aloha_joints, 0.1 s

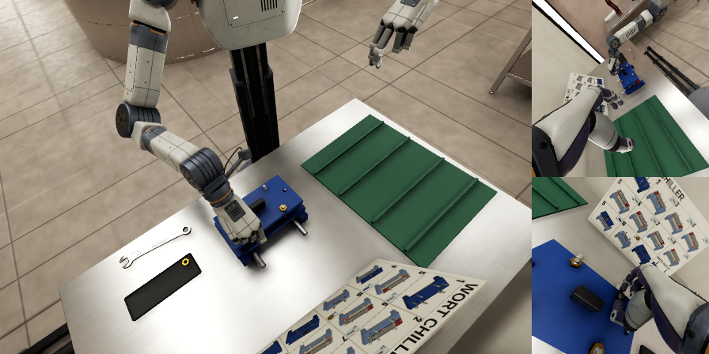R joints 28 32 -33 95 37 -65 7, 588 -187 84, 0 0 -100, 91 42 0, 8, tips 18 30 107, 18 62 108, 6 44 64, -9 41 57, -22 40 52. L joints 106 83 -95 129 114 -64 -25, 387 243 347, 0 0 -100, -37 93 0, 70, tips 15 -5 125, 24 -89 125, 6 -89 125, -10 -40 66, -22 -40 59. Torso joints 839. Base. Camera 898 -171 745, -57 9 -82, 29 95 -10
[1.858, 1.448, -1.653, 2.244, 1.982, -1.110, -0.432, 0.73, 0.015, -0.005, 0.125, 0.024, -0.089, 0.125, 0.006, -0.089, 0.125, -0.010, -0.040, 0.066, -0.022, -0.040, 0.059, 0.488, 0.561, -0.576, 1.661, 0.646, -1.137, 0.125, 0.09, 0.018, 0.030, 0.107, 0.018, 0.062, 0.108, 0.006, 0.044, 0.064, -0.009, 0.041, 0.057, -0.022, 0.040, 0.052, 0.839, 0.000, 0.000, 0.000]

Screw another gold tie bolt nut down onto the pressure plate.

[1.858, 1.450, -1.653, 2.243, 1.983, -1.111, -0.434, 0.73, 0.015, -0.005, 0.125, 0.024, -0.090, 0.125, 0.006, -0.090, 0.125, -0.010, -0.040, 0.066, -0.022, -0.040, 0.059, 0.600, 0.603, -0.632, 1.495, 1.090, -1.121, -0.499, 0.16, 0.017, 0.025, 0.108, 0.017, 0.067, 0.108, 0.006, 0.043, 0.069, -0.009, 0.039, 0.062, -0.021, 0.039, 0.055, 0.839, 0.000, 0.000, 0.000]
